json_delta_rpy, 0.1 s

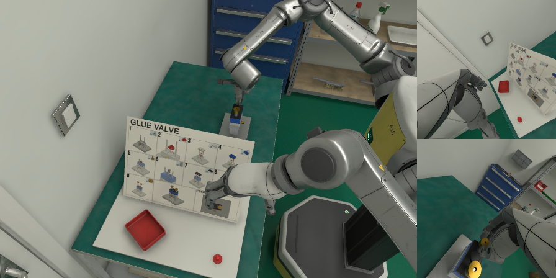R 608 -165 159, 0 0 -100, 6 -100 0, 16, tips 16 34 134, 26 64 135, 7 67 135, -11 47 60. L 526 423 413, 0 0 -100, -100 0 0, 104, tips 9 10 133, 25 -112 135, 7 -113 135, -11 -113 131. Base. Camera 537 730 963, 13 -63 -77, -97 -23 2

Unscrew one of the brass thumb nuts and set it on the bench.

{"right": {"rotation": {"roll": 0.0, "pitch": 0.0, "yaw": 11.1}, "grip": 0.00}}
